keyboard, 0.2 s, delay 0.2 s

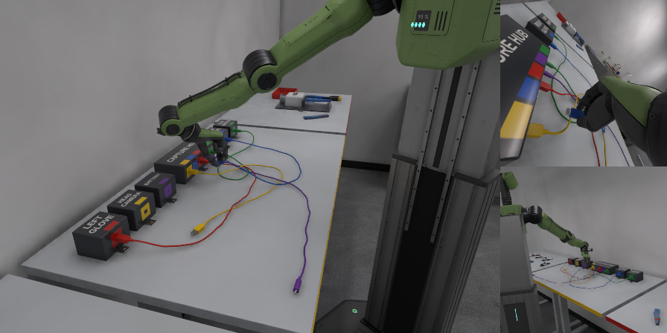R -107 445 1032, 32 95 3, 62 -23 75, 9, tips 14 35 124, 25 59 126, 6 59 125, -10 43 55. Base. Camera 517, 0 41 91, 100 1 0

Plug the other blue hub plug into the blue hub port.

> d1 r1 x9 B -1 0 0.1
